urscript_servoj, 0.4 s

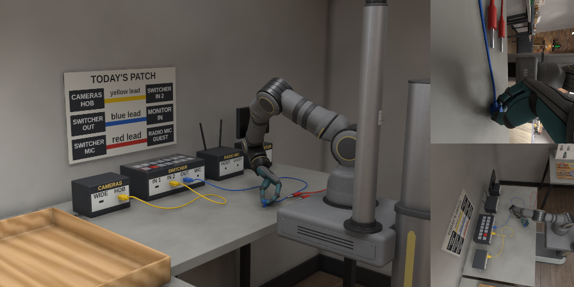R joints -16 58 -38 92 34 98 117, 363 -17 16, -13 61 -78, -98 -20 1, 7, tips 12 29 104, 19 49 105, 5 48 105. Torso joints 523. Base. Camera -601 1242 522, 67 -71 -20, -73 -69 0
servoj([-0.2782, 1.0045, -0.6712, 1.6040, 0.6015, 1.7127, 2.0370])
rq_move(233)
set_thumb([0.012, 0.029, 0.104])
set_index([0.019, 0.049, 0.105])
set_middle([0.005, 0.048, 0.105])
set_torso([0.523])
set_base([0.000, 0.000, 0.0000])

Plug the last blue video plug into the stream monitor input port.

servoj([-0.2865, 0.9776, -0.6806, 1.6156, 0.5918, 1.7248, 2.0399])
rq_move(255)
set_thumb([0.014, 0.047, 0.097])
set_index([0.018, 0.040, 0.102])
set_middle([0.005, 0.038, 0.101])
